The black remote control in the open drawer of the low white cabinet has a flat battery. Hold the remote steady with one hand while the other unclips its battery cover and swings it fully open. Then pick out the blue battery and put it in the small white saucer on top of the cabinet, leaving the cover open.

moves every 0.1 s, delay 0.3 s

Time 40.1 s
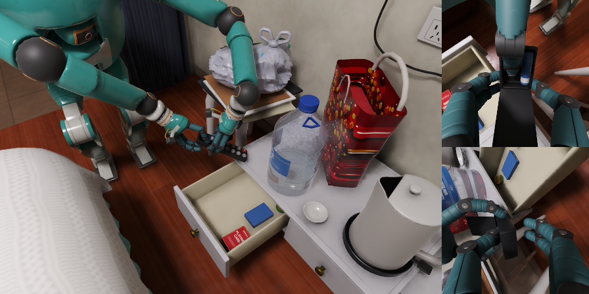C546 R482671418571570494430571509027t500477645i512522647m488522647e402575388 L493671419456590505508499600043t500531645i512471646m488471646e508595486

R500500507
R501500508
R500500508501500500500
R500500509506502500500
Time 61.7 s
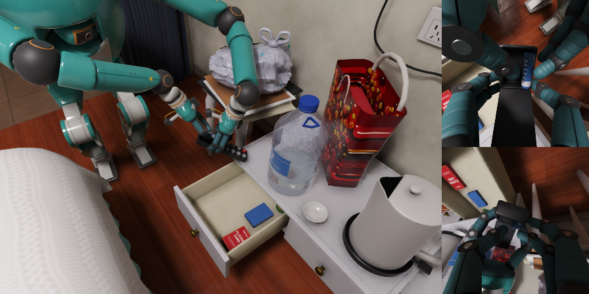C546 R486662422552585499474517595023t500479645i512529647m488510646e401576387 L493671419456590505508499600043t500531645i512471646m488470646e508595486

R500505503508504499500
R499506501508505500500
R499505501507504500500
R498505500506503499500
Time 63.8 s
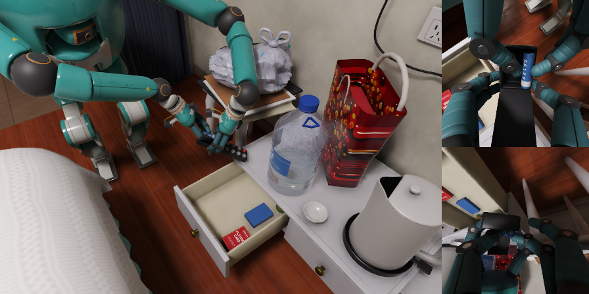C546 R485666425554584509483500598021t500476646i512529647m488499639e398582384 L493671419456590505508499600043t500531645i512471646m488470646e508595486

hold
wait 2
R501499498
R501498498
R501498498
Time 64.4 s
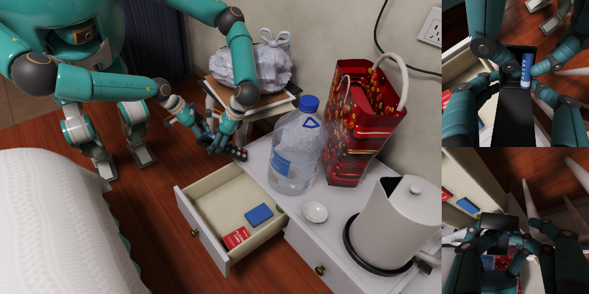C546 R485666425554584509483500598022t500474646i512529647m488497639e398582385 L493671419456590505508499600043t500530645i512470646m488470646e508595486

R501498498
R502497498
R502497498
R502497498
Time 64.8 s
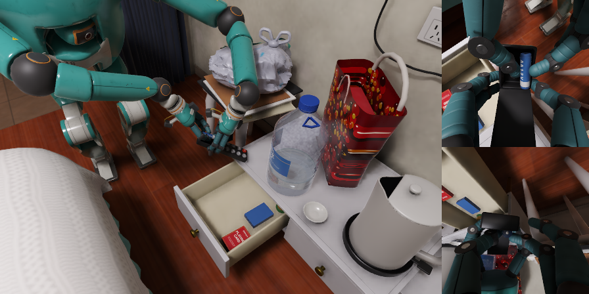C546 R485666425554584509483500598022t500473646i512529647m488496638e398581384 L493671419456590505508499600043t500530645i512470646m488470646e508595486

hold
hold
R501498499
hold
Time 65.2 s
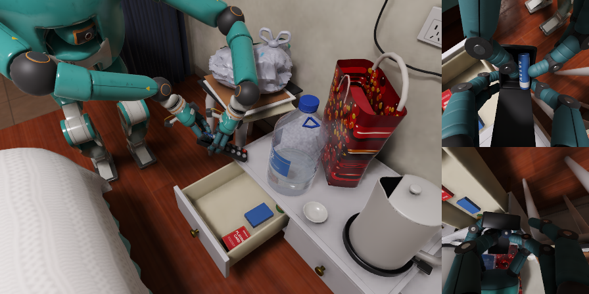C546 R486665424554584509483500599023t500473646i512529647m488496638e398581384 L493671419456590505508499600043t500530645i512470646m488470646e508595486

hold
R502497499
R502496499
R502495499
R502495500
R501497501
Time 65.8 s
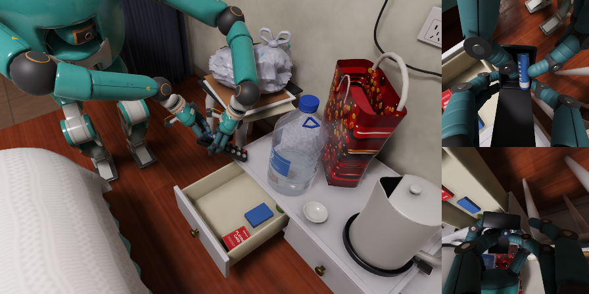C546 R486665424554584509483500599023t500472647i512529647m488496638e398581384 L493671419456590505508499600043t500530645i512470646m488470646e508595486

R501497501
R501497500
R501497500
R501497500
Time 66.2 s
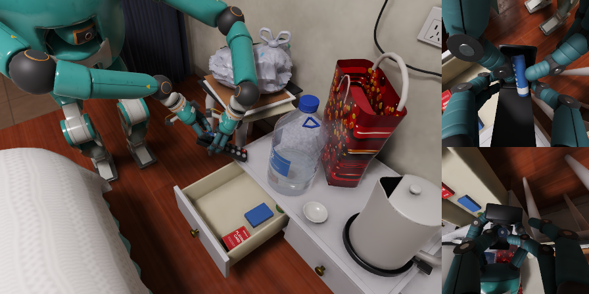C546 R486663424554584509483500599024t500470647i512529647m488493636e398580384 L493671419456590505508499600043t500531645i512470646m488470646e508595486

R501497500
R501498500
Re503496501
hold
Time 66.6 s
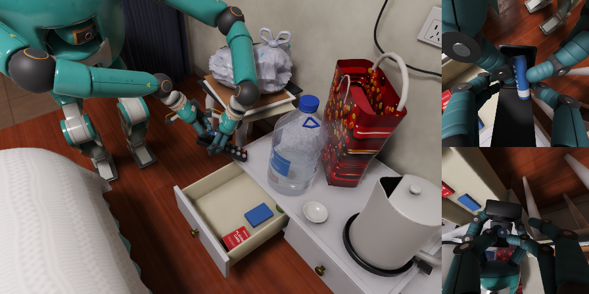C546 R487662424554584509483500598024t500469647i512529647m488493635e398579384 L493671419456590505508499600043t500531645i512470646m488470646e508595486

hold
hold
R494496500
R488492501
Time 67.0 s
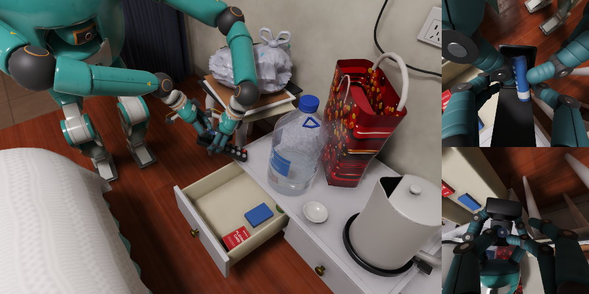C546 R487661424554584509483500598024t500469647i512529647m488493635e399578384 L493671419456590505508499600043t500531645i512470646m488470646e508595486

R483488501
R479485501499500499500
R477481498498500497500
R478479497497500495500 L499499500
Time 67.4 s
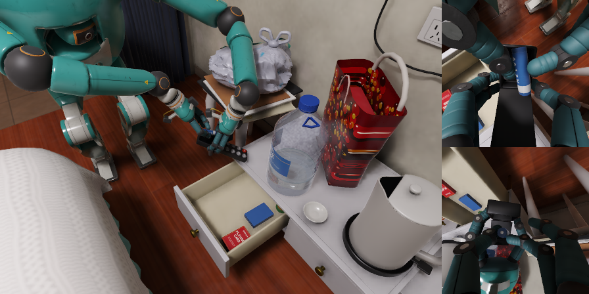C546 R485659424554584509483500598024t500469647i512529647m488492635e398576382 L493671419456590505508499600043t500531645i512470646m488470646e508595486

R480477496497500493500 L498495499
R482478495497500493500 L497491498499500501500
R486483495497500494500 L497490498
R491489497498500496500 L497491499499500501500
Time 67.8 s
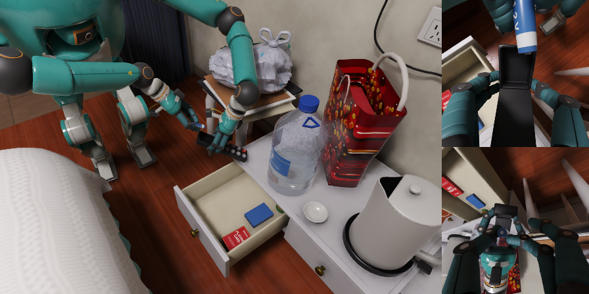C546 R475651424558581507483504598024t500469647i512529647m488492635e392573373 L493671419456590505508499600043t500531645i512470646m488470646e508595486

R496495499 L498494499
hold
hold
hold
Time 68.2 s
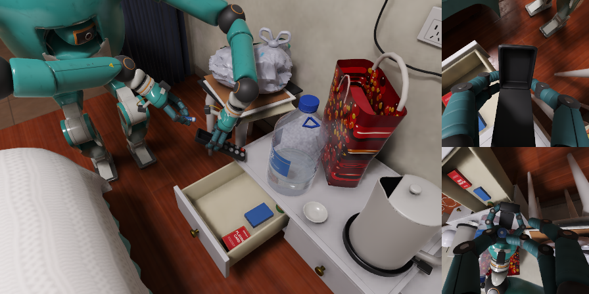C546 R469644422565576503484510598024t500469647i512529647m488492635e386572367 L492667418455589504508500600043t500531645i512470646m488470646e508594487

hold
R498495498498500497500
R495489496497500494500
R491481493495501491500
R489474490493501488500 L500500499
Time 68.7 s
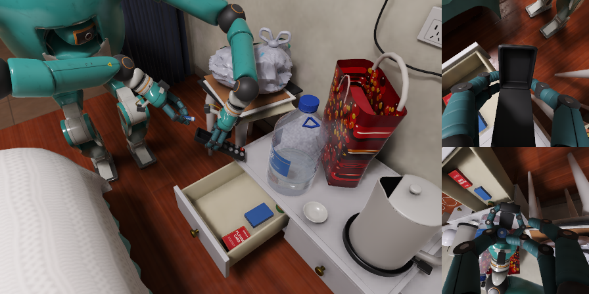C546 R469643422565576503484510598024t500469647i512529647m488492635e386572367 L492667418455589503508500600043t500531645i512470646m488470646e508594487

R489469488492501485500e484497488 L499500496500499499500
R489468487491501484500 L499500491500498499500
R491468487490502483500 L498500485500497499500
R493470486490503483500 L497500481500497499500
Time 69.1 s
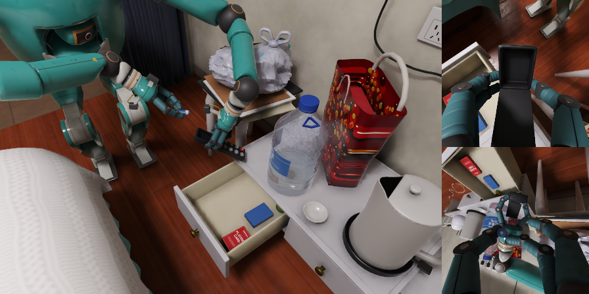C546 R465633418576565496487521597024t500469647i512529647m488492635e380572363 L492667418455589503508500600043t500531645i512470646m488470646e508594487

R495471485490503484500 L497500477500496499500
R498473484489503484500e492500495 L497500475500495499500
R501474484489503484500 L497501475500495499500
R503475484490503484500 L498501475500495499500
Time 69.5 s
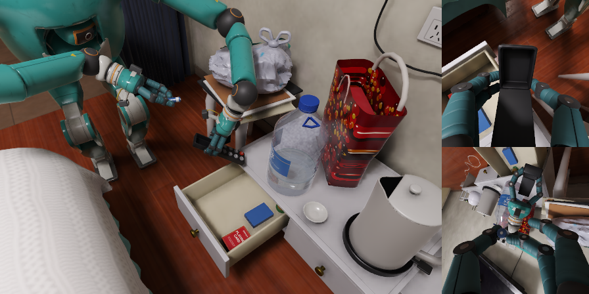C546 R462619412589543485497537593024t500469647i512529647m488492635e374572359 L490667411456590501504500600043t500531645i512470646m488470646e507595483

R505477483490504485500 L497500474500495498500
R507478482489505485500 L497500475500496498500
R509479483489504485500 L497501477499496499500
R510482484491504486500e503501502 L497501480499496499500
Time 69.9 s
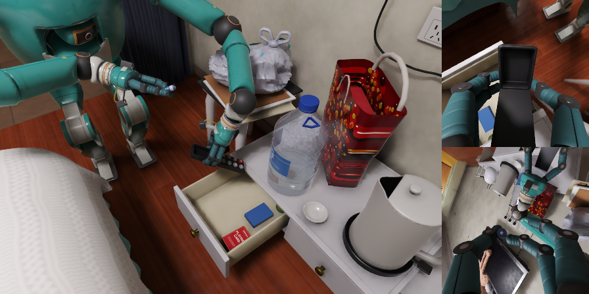C546 R462607404596517476512551585024t500469647i512529647m488492635e370573357 L489668400457590498496500600043t500531645i512470646m488470646e505598474

R508486488493503489500 L498500485500497499500
R505490492495502493500 L499499490
hold
L500500499
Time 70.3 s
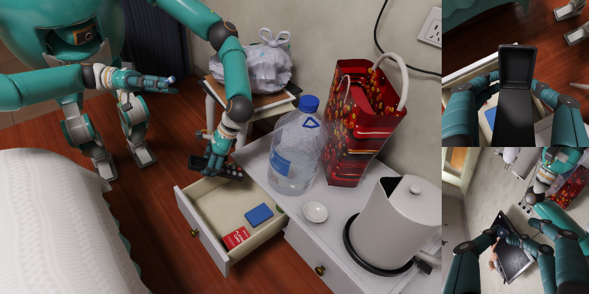C546 R466598397595493469529559576024t500469647i512529647m488492635e370574358 L488668390458591495490501600043t500531645i512470646m488470646e501599466

R500500500 L500500500
hold
R500501500e498506500 L500500500
R501506500e484538500 L500506500e499511501
R501515500e471574504 L500516501e496527502
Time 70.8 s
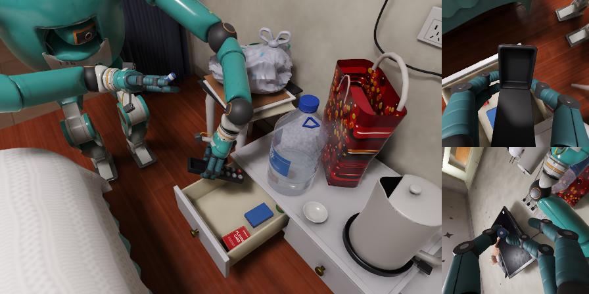C546 R467596395594488468532560573024t500469647i512529647m488492635e371575358 L488668388459591495489500599043t500531645i512470646m488470646e500599463

R500522499e467591512 L499524501501500500500e495537502
R500523500500500499500e470590520 L501524500e496538501
R499522500e475583526 L501522499e497536501
R500501499500500500500 L500500499e500500500
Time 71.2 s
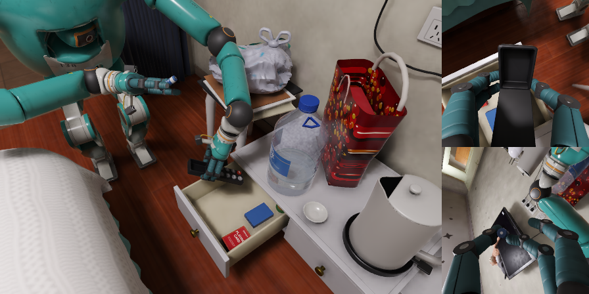C546 R467599395594489468532560573024t500469647i512529647m488492635e364591359 L488672388458591495489500599043t500531645i512470646m488470646e500605463

hold
hold
hold
L500500500
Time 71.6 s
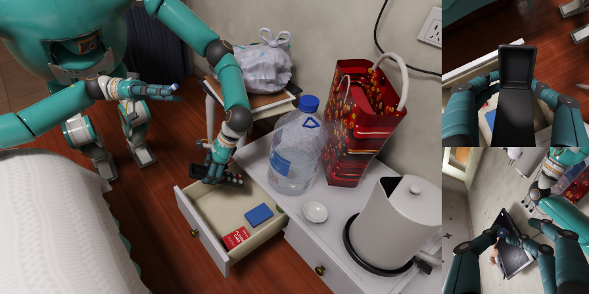C546 R467604395594489468532560573024t500469647i512529647m488492635e358609362 L487676388459591495489500599043t500531645i512470646m488470646e498613464

R500500499
Re503493497
Re510480491
R500500500e516470489
Re518467490
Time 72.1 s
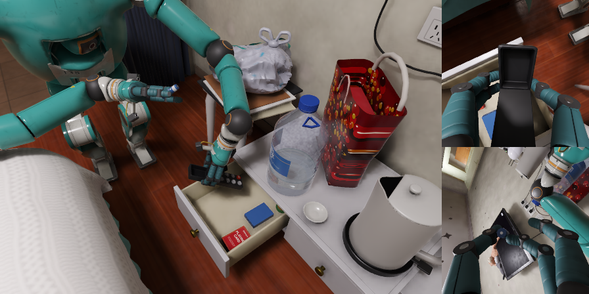C546 R468604395594489468532561573024t500469647i512529647m488492635e358609362 L487677389458591496489500599043t500531645i512470646m488470646e498613464

Re519466492 L500500500
Re519466495
R500500500e519467497
Re520467500
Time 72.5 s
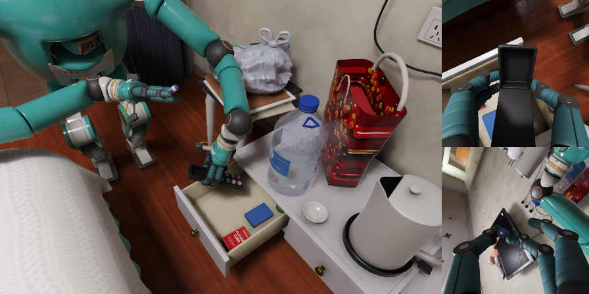C546 R467604395594488468532561573024t500469647i512529647m488492635e364598358 L487677389458591496489500599043t500531645i512470646m488470646e498613464

Re517473501
hold
R500501500
hold
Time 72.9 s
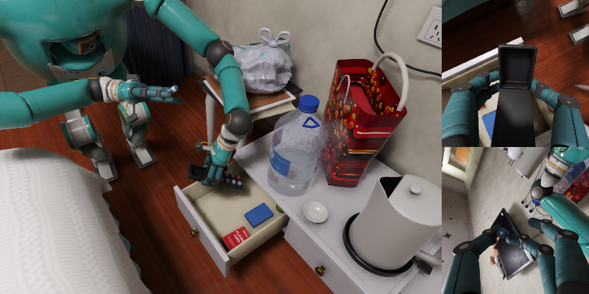C546 R467604395594488468532560573024t500469647i512529647m488492635e372584357 L487677389458591496489500599043t500531645i512470646m488470646e498613464

hold
hold
L502506497500498500500
L504512495500497500500
L506520493500495499500
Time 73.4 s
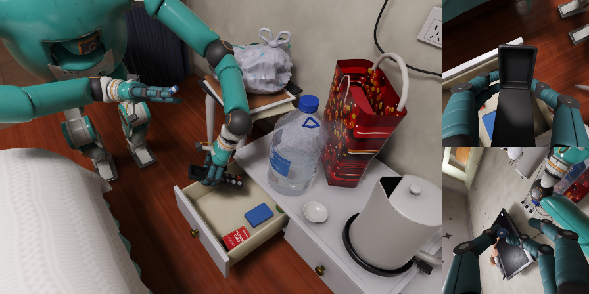C546 R467604395594488468532561573024t500469647i512529647m488492635e374580357 L487677389458591496489500599043t500531645i512470646m488470646e498613464

L510527494500494497500
L513530498500495495500
L515530502500495494500
L516529505501496493500
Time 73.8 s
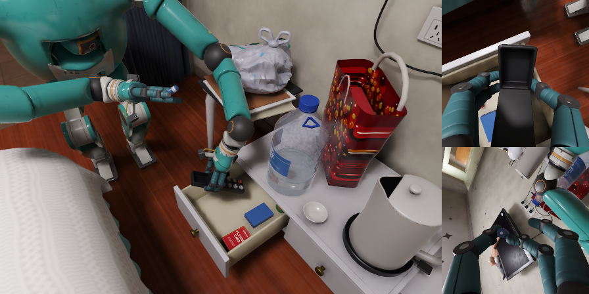C546 R467604395594488468532561573024t500469647i512529647m488492635e374580357 L490684386459591494484500599043t500531645i512470646m488470646e497615461

L516529507502497492500
L515526507502498491500
L513524508502499490500
L513523508502499489500
